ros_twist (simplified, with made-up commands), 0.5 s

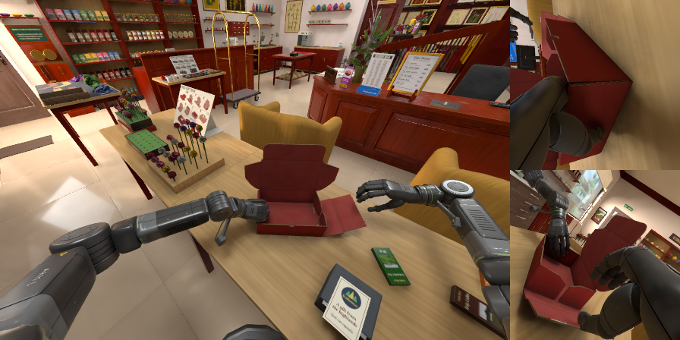R 484 -374 930, 13 61 -78, 17 76 63, 48, tips 15 17 124, 21 80 126, 4 80 125, -13 81 121, -28 82 109. L 509 4 829, 63 -7 -77, 15 99 4, 4, tips 14 -40 123, 20 -59 125, 5 -58 124, -13 -55 121, -27 -55 109. Base. Head 2 38. Camera 96 0 1399, 77 2 -64, 3 -100 0

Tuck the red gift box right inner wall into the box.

right_twist: {linear: {x: -0.012, y: -0.083, z: -0.099}, angular: {x: -0.22, y: 0.05, z: -0.10}}
right_gripper: {position: 0.051}
right_thumb: {thumb_x: -0.001, thumb_y: -0.003, thumb_z: 0.000}
right_index: {index_x: 0.000, index_y: 0.000, index_z: 0.000}
right_middle: {middle_x: 0.000, middle_y: 0.000, middle_z: 0.000}
right_ring: {ring_x: 0.000, ring_y: 0.000, ring_z: 0.000}
right_little: {little_x: 0.000, little_y: 0.000, little_z: 0.000}
left_twist: {linear: {x: -0.001, y: 0.000, z: 0.000}, angular: {x: 0.00, y: 0.00, z: 0.00}}
left_gripper: {position: 0.000}
left_thumb: {thumb_x: 0.000, thumb_y: 0.000, thumb_z: 0.000}
left_index: {index_x: 0.000, index_y: 0.000, index_z: 0.000}
left_middle: {middle_x: 0.000, middle_y: 0.000, middle_z: 0.000}
left_ring: {ring_x: 0.000, ring_y: 0.000, ring_z: 0.000}
left_little: {little_x: 0.000, little_y: 0.000, little_z: 0.000}
cmd_vel: {linear: {x: 0.000, y: 0.000}, angular: {z: 0.000}}
head: {pan: 0.00, tilt: 0.00}
